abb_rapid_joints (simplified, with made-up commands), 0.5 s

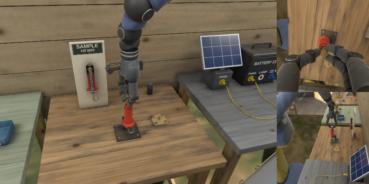R joints 136 5 -133 115 -38 27 -160, 641 56 215, 0 0 -100, 100 -8 0, 13, tips 0 -18 177, 15 18 179, -15 17 179. Torso joints 630. Base. Camera 60 318 678, 74 -38 -56, -44 -90 3
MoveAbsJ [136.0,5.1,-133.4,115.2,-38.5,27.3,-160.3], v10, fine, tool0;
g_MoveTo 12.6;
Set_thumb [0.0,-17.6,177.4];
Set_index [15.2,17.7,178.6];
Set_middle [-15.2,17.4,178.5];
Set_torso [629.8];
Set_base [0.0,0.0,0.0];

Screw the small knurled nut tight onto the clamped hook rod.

MoveAbsJ [135.1,5.9,-132.0,115.1,-40.3,27.0,-150.2], v20, fine, tool0;
g_MoveTo 0.0;
Set_thumb [0.0,-8.6,173.7];
Set_index [15.2,10.2,176.3];
Set_middle [-15.2,11.0,176.6];
